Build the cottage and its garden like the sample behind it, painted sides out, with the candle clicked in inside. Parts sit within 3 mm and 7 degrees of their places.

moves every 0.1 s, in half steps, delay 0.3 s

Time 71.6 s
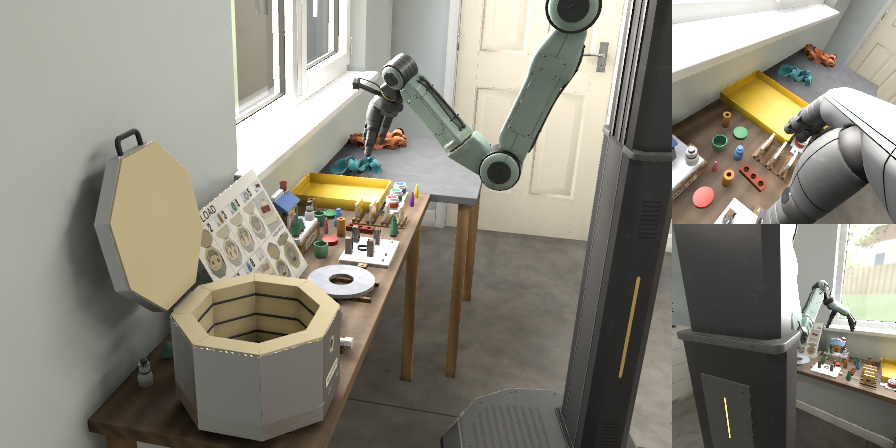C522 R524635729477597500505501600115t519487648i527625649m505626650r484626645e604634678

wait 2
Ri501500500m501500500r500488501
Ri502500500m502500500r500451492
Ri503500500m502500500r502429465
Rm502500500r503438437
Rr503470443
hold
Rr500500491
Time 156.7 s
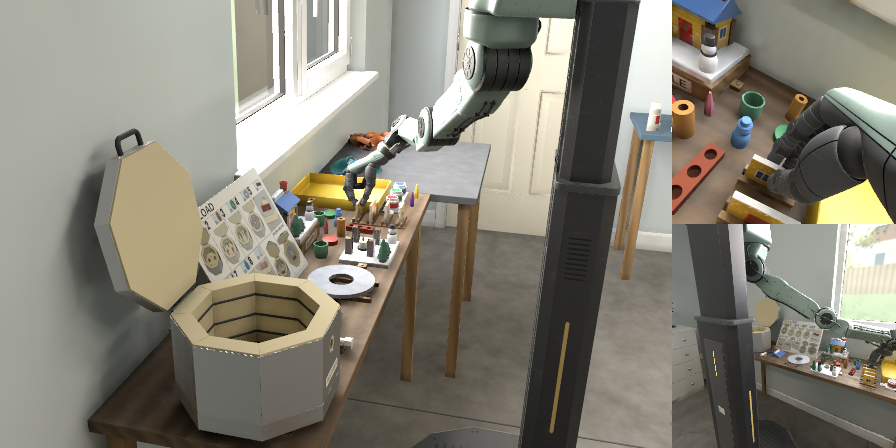C522 R520694780494597478403500525004t520543650i531567650m509567651r487548580e569616708

Ri499493497r500500496
hold
Rr500500497
Ri498493498r500500497
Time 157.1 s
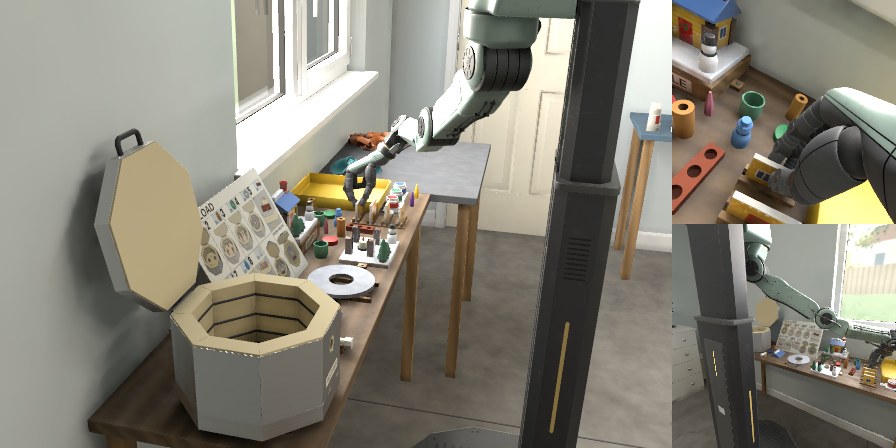C522 R520695780494597478403500525002t519546649i530567650m508568650r487548576e569616708

hold
R500494500r500501497e500496500
R500484500e500486500
R500472500r500501497e500474500
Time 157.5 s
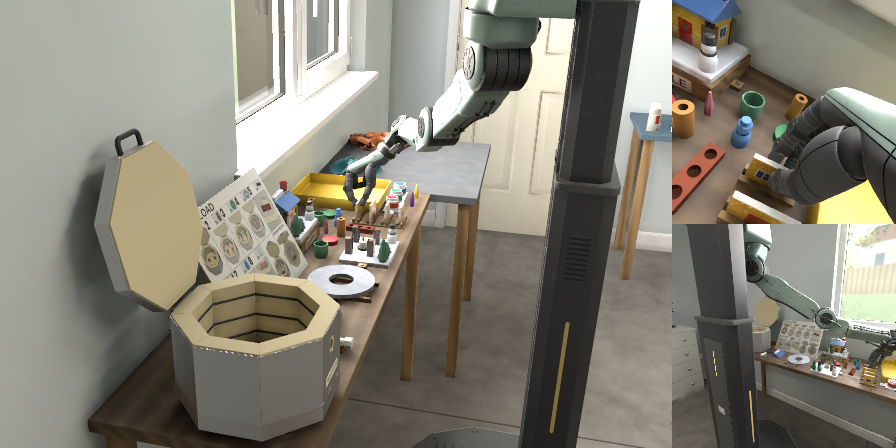C522 R520695780494597478403500525002t519546649i531567650m508568650r487549572e569616708

R501462498e501466498
R501454498e503464497
R501450498m500494497r500502499e501466496
R498452499e500464497
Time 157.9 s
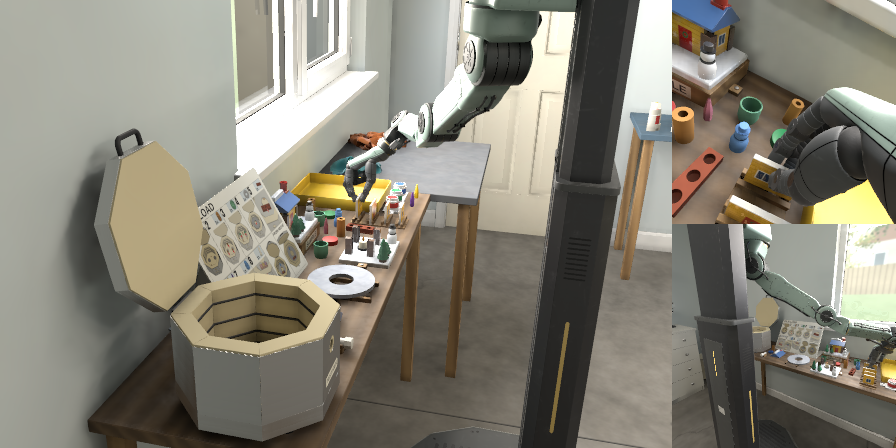C522 R520690780494597478403500525002t519546649i531567650m508568650r487550569e569614708

R498458499e500460500
R500460500e502458501
R500462500e502458501
R500460500e502460501
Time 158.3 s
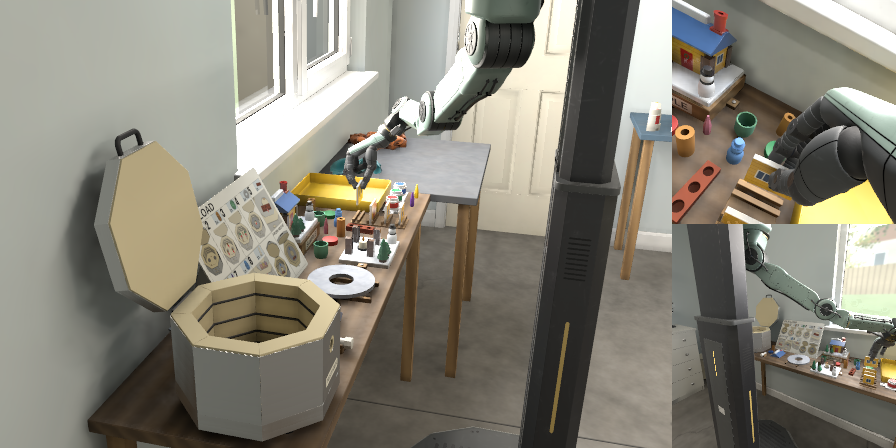C522 R520679780494597478403500525002t519546649i531567650m508567650r487551568e569606707

R500462500e500460500
R500460500e501462498
R501460498e500462500
R501460498e500460500
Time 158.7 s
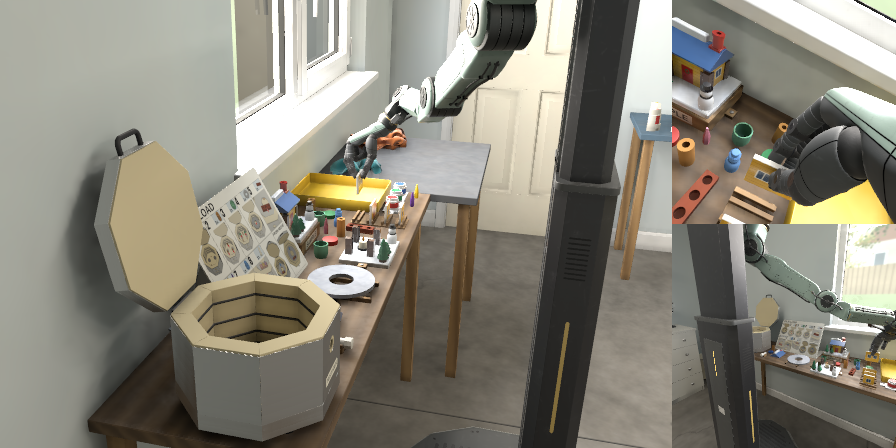C522 R520671780494597478403500525002t519546649i531567650m508567650r487552568e569597708

R500460500e500458500
R498460499e500460500
R498458499e500460500
R500458500e500458500
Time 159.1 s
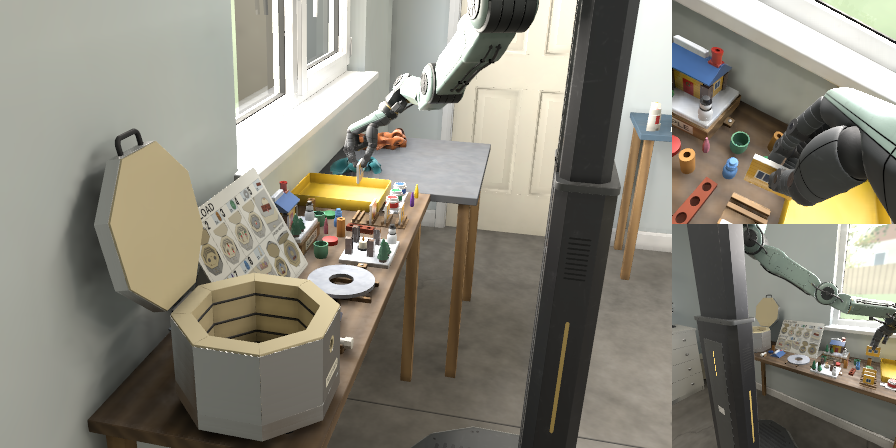C522 R521662780494597478403500525002t519546649i531567650m508567650r487552568e569588707

R500460500e502458501
R500460500e502458501
R500462500e502458501
R500468500e500456503
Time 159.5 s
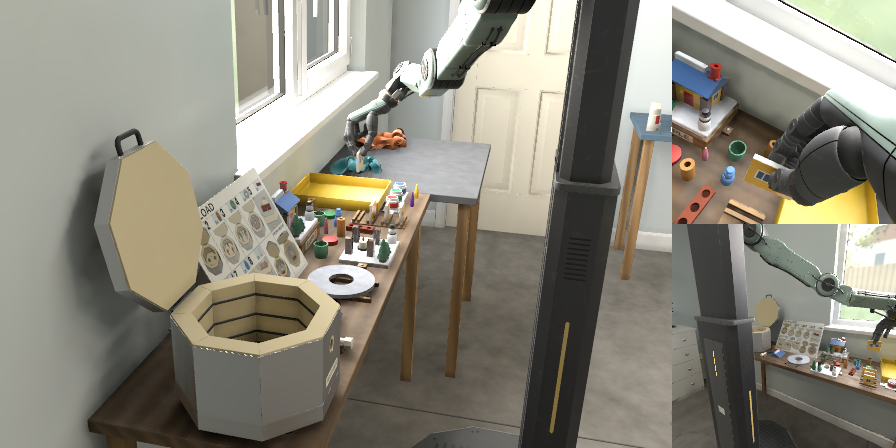C522 R520653780494597478403500525002t519546649i531567650m508567650r487552568e569579708

R501476498e500458506
R500486500e500474503
hold
hold
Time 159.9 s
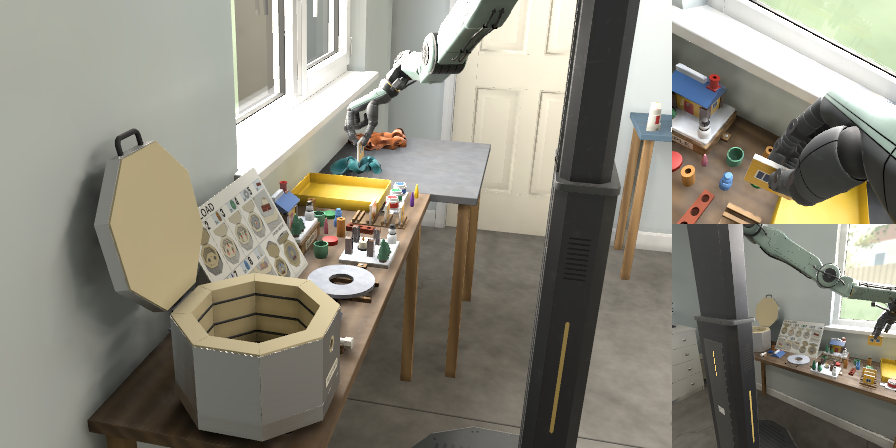C522 R520646780494597478403500525002t519546649i531567650m508567650r487552568e569570708

hold
hold
R500502494500508500500
R499504489500516500500
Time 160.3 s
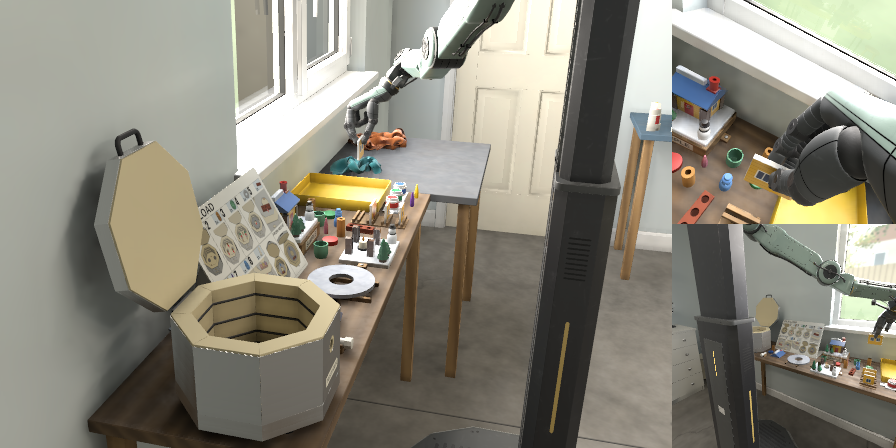C522 R520645780494597478403500525002t519546649i531567650m508567650r487552568e569566708

R500506482500522500500
R500506479500528500500
R498508475500532500500
R498508475500534500500
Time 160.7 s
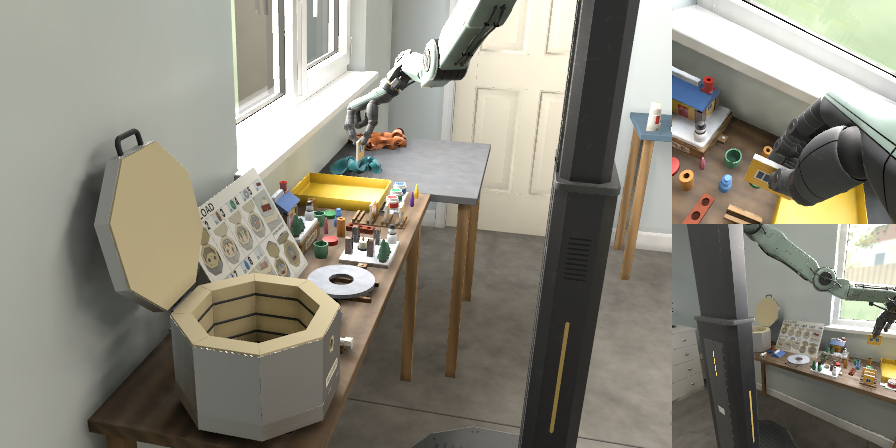C522 R520645779493597479406500533002t519546649i531567650m508567650r487552568e569573704

R499510473499536502500
R498510475499536502500
R497510473500536500500
R497510473500536500500
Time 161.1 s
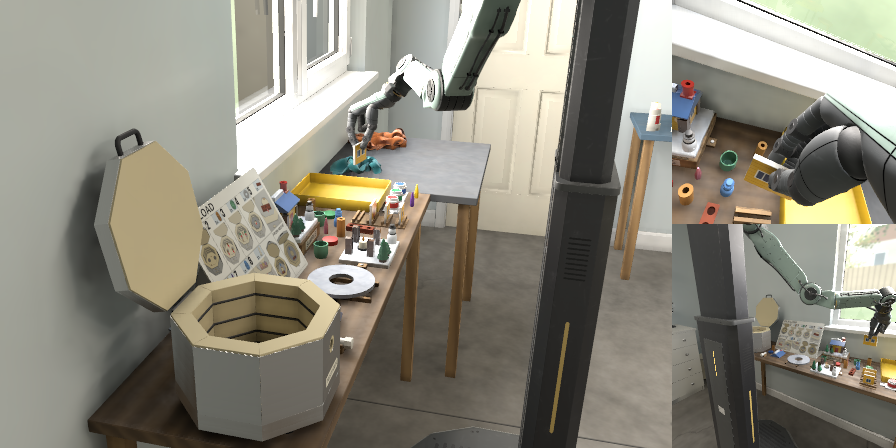C522 R520647774488597481417500556002t519546649i531567650m508568650r487552568e571589689

R499512473500536500500
R498510475500534500500
R497510473498534499500
R498510475498536499500
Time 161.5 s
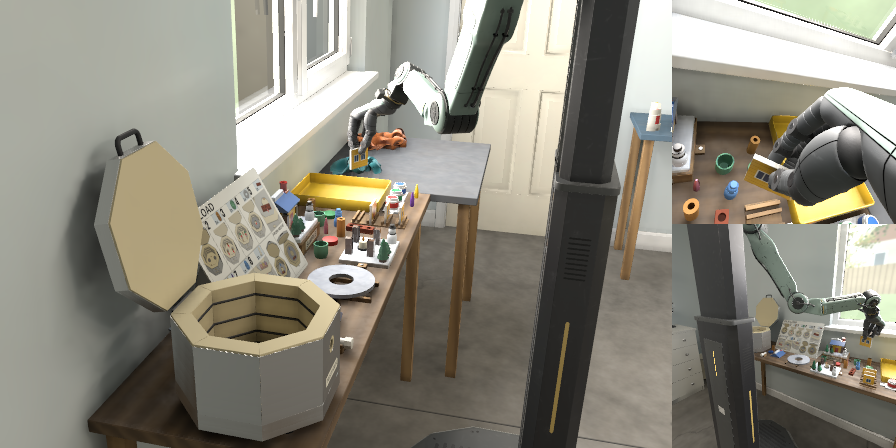C522 R519649768482597485436500577002t519546649i531567650m508568650r487552568e572599675

R497510473500536500500
R498510472500536500500
R497510473500536500500
R497510473500536500500t502513496
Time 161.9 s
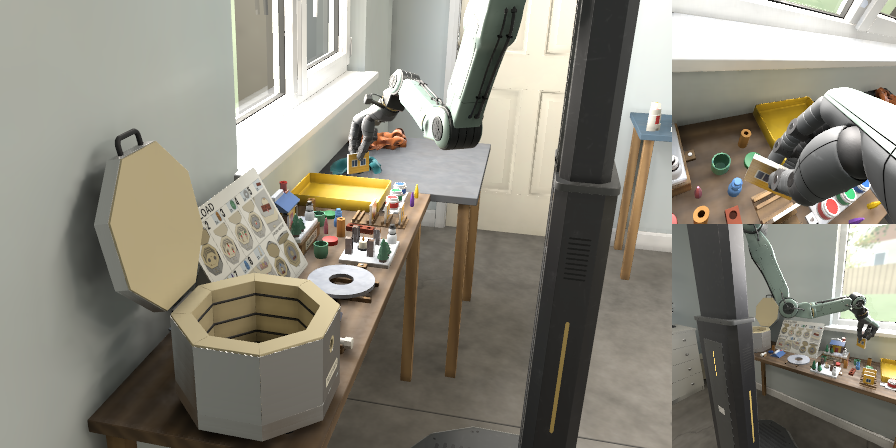C522 R519652763479597490459501591002t519546649i531567650m508568650r487552568e572605662

R498510475500536500500
R498510475500536500500
R497510473500536500500
R497510473498536499500
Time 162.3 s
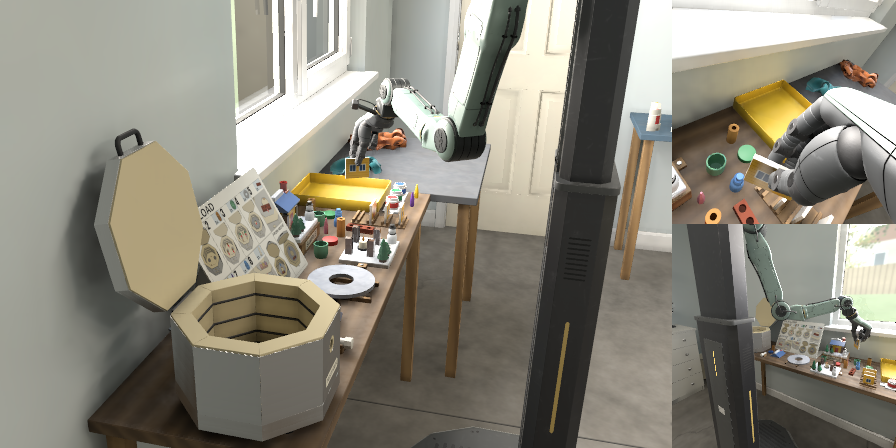C522 R518654757477597496486500599002t519546649i531567650m508567650r487552568e572609652

R497510473498536499500
R495510475500536500500
R497510473500534500500
R497510473499534502500
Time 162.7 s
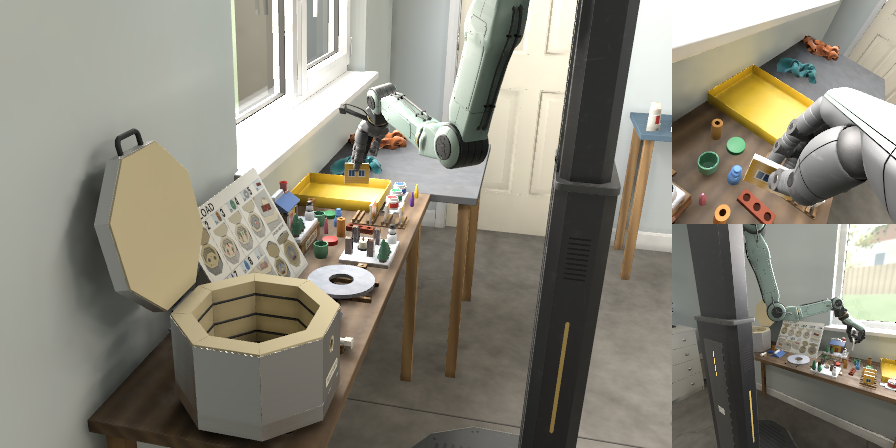C522 R517656752477597503514501599002t519546649i531567650m508567650r487552568e572610645

R497510473499536502500
R497510473498536499500
R495510475498536499500
R495508475500536500500
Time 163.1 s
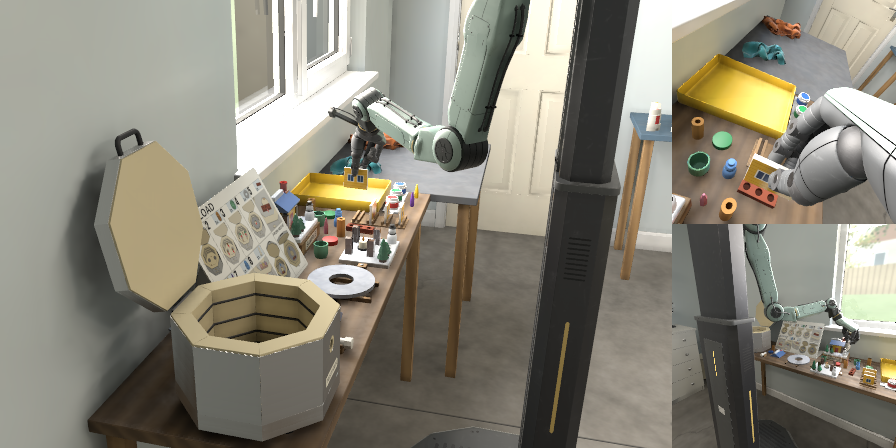C522 R517658746478597509540501592002t519546649i531567650m508567650r487552568e571611642

R497510473500536500500
R495510475500536500500
R495510475498536499500
R495510475497536500500
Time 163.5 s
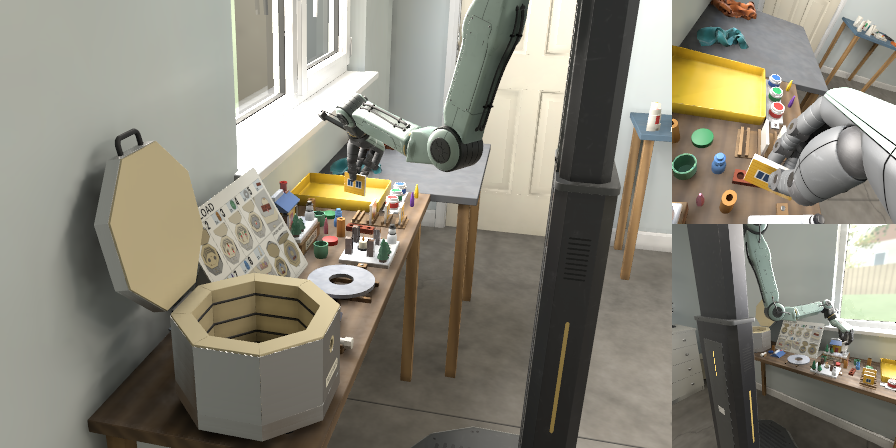C522 R516661740481597515564501577002t519546649i531567650m508567650r487552568e568611641

R495510475499536502500
R495510475500536500500
R498510475498536499500
R495510475497536500500
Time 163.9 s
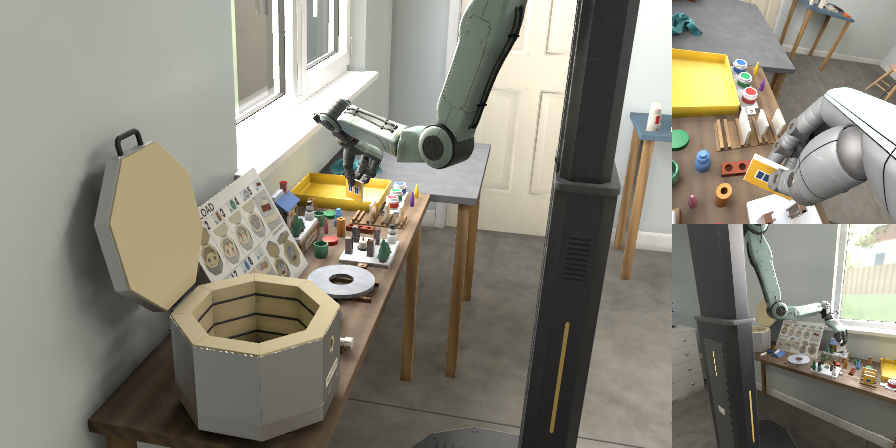C522 R515663735485597519583501556002t519546649i531567650m508567650r487552568e563609643

R495512475497534500500
R494512476500534500500
R495512475500536500500
R495512475497536500500
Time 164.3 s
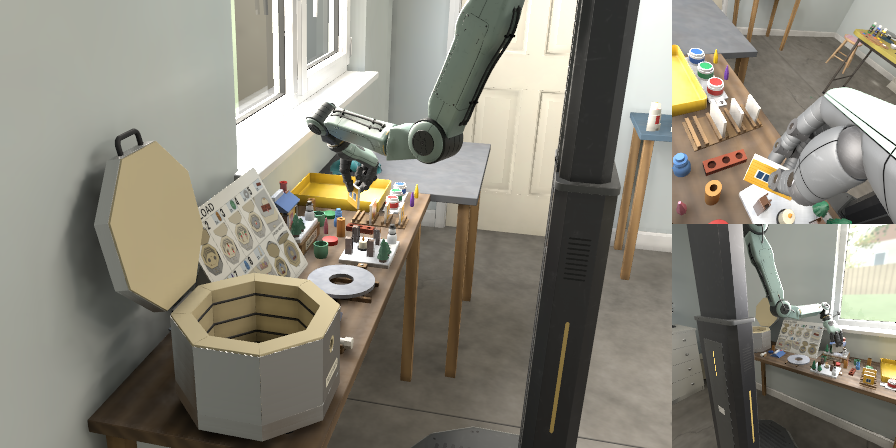C522 R515665729491597523595501531002t519546649i531567650m508567650r487552568e558607646

R495516475497536500500
R497518476498536499500
R497524476498534499500
R497530476497532500500
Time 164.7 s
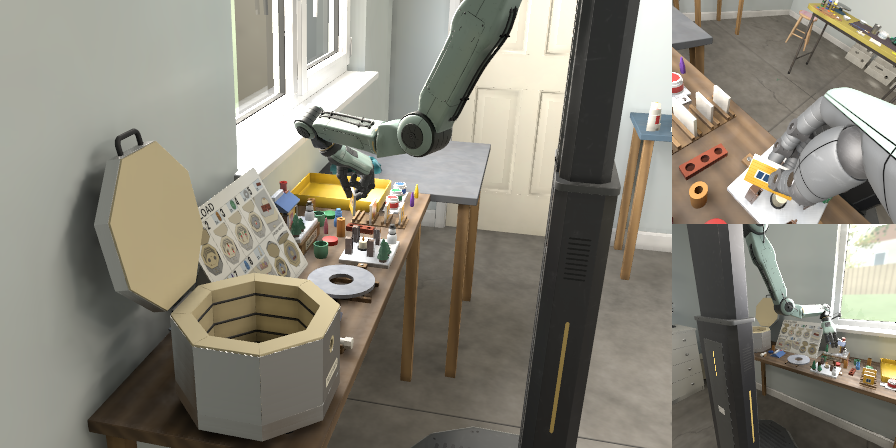C522 R514668724498597524600501504002t519546649i531567650m508567650r487552568e552605650

R499534483497524500500
R499532492497514500500
R500524494497506500500
hold
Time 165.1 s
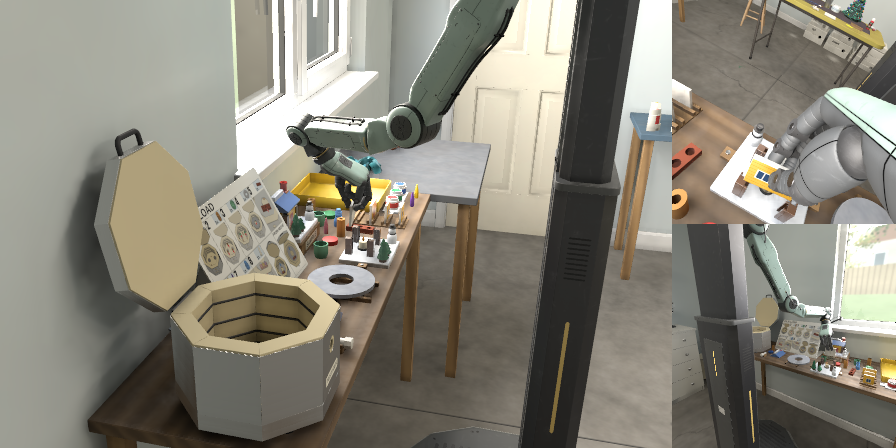C522 R514675719504597523598501479002t519546649i531567650m508567650r487552568e546601654

hold
R500502500500504497500
R500508500502506494500
R498510499
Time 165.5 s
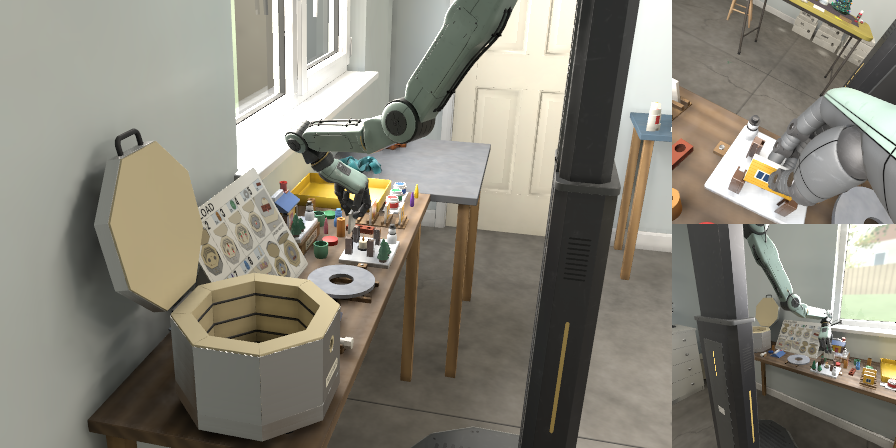C522 R514679718505597522597500475002t519546649i531567650m508567650r487552568e543599657

R498512499
R500520500500502500500
R500528500
R500538500
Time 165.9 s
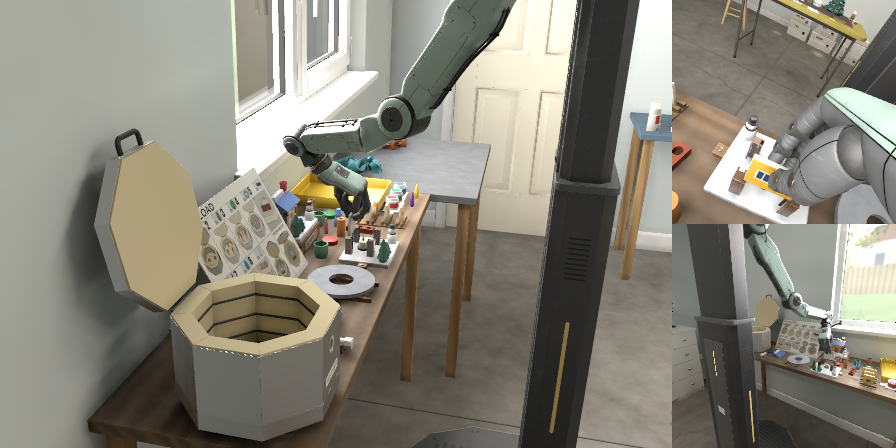C522 R514681718509597523596498472002t519546649i531567650m508567650r487552568e541597658

R500544500
R499536502
R500524500
hold
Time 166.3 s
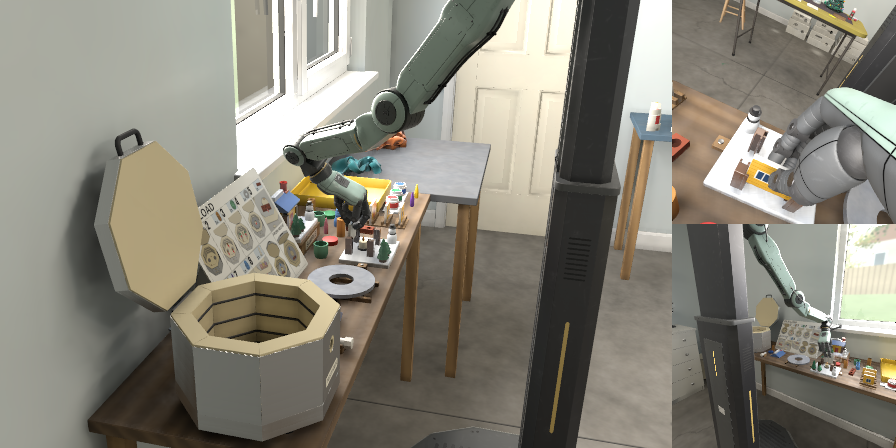C522 R514688718509597523596498471002t519546649i531567650m508567650r487552568e537594661

hold
hold
R500500500t502509497i499494498m499496498
Rt501503499i500498499m500498499
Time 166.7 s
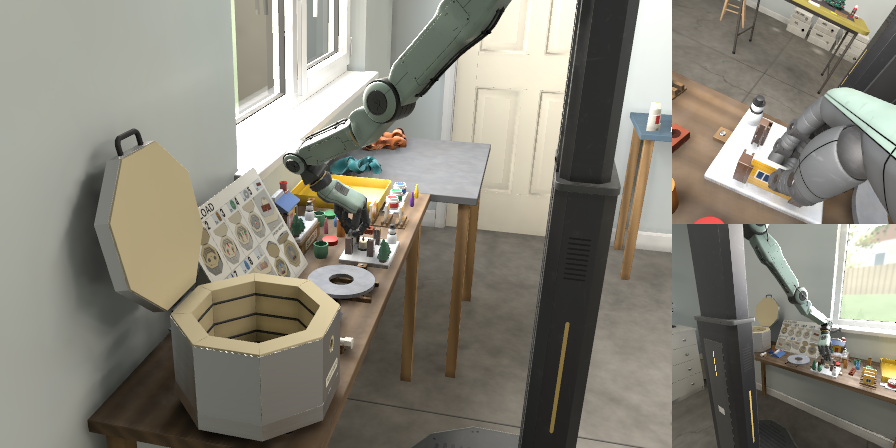C522 R514692718509597523596498471002t519546649i531567650m508567650r487552568e532590665

Rt500499500i500501500m500501500
hold
Ri500501500m500501500
Rt500499500i500501500m500501500
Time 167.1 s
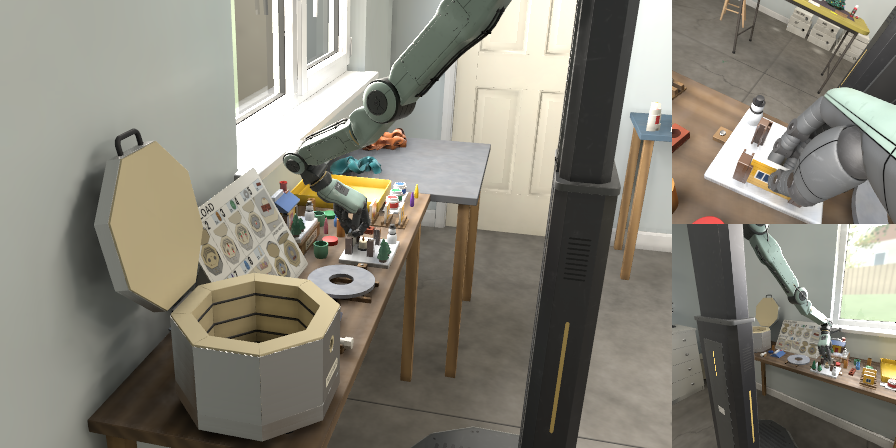C522 R514692718509597523596498471004t520545649i531567650m508568650r487552568e532590665

Rt500497500i500503500m500503500
Rt500494500i500505500m500505500r500499503
Rt500496500m500504500r500498507
Ri500502500m500501500r500497508
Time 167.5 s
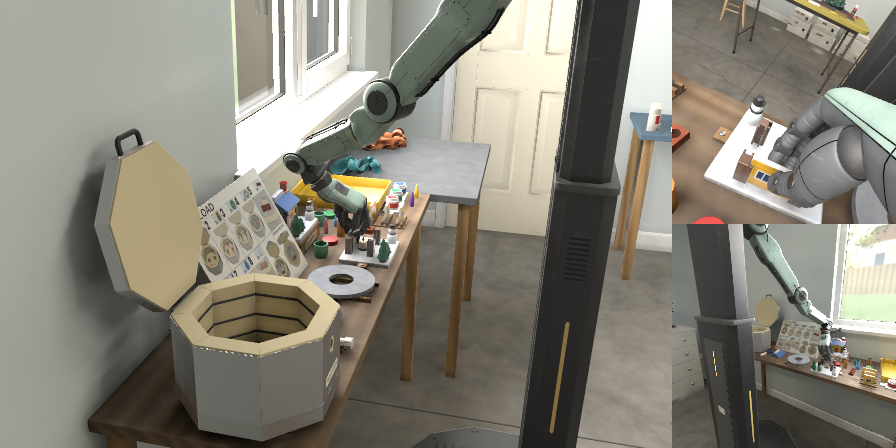C522 R514692718509597523596498471007t519543649i531569650m508569650r487552568e532590665

R500498500r500498508
R500482500
R500466500r500500503
R502462501500492500500
